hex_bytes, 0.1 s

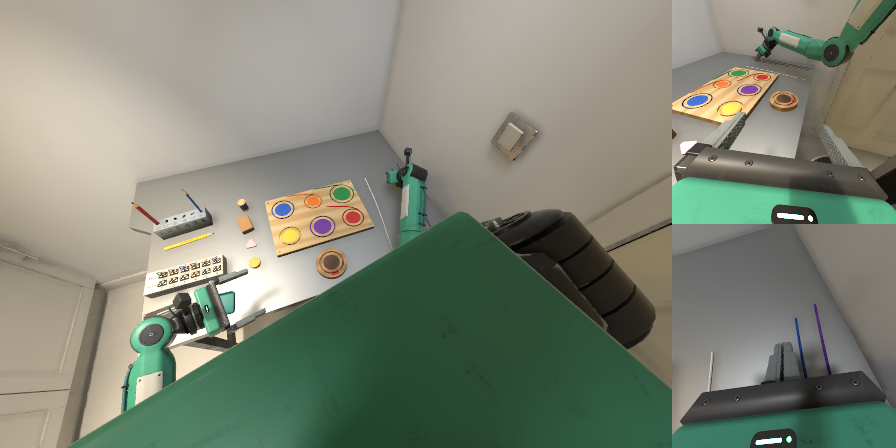R 252 729 737, -16 70 70, 98 0 22, 2. L -224 601 176, 78 32 53, 52 12 -84, 110. Base. Camera 1544, 0 84 55, 100 0 0

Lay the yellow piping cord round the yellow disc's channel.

800800800800800800FFF800800800800800800000800800800
